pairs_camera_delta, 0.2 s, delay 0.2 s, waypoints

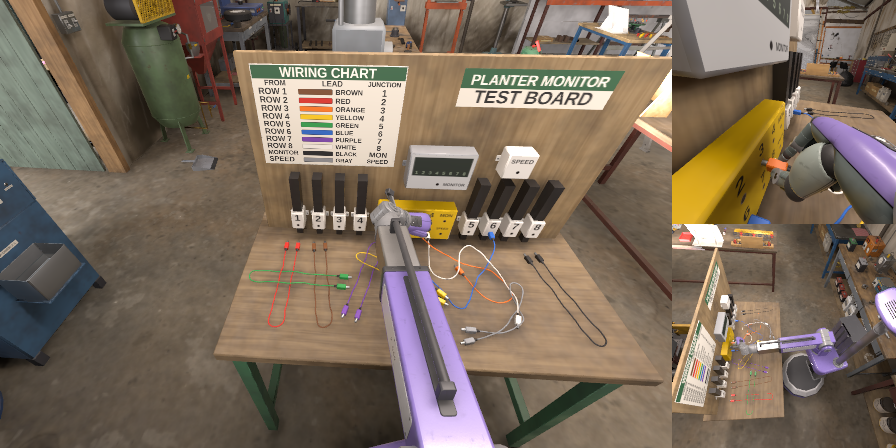R 278 2 1048, 14 20 97, 99 0 -14, 0, tips 17 38 122, 16 61 122, 7 33 70, -8 29 64, -17 31 56. Base. Camera 1692, 0 -74 -67

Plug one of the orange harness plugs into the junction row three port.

position x=+0 y=-1 z=+1 rotation rx=+0.1 ry=-0.1 rz=-0.1 grip=+1 thumb thumb_x=+4 thumb_y=+35 thumb_z=-21 index index_x=+7 index_y=-37 index_z=-18 middle middle_x=+0 middle_y=+0 middle_z=+0 ring ring_x=-1 ring_y=+0 ring_z=-1 little little_x=+1 little_y=-1 little_z=+2 | base forward=+0 left=+0 turn_left=+0.0
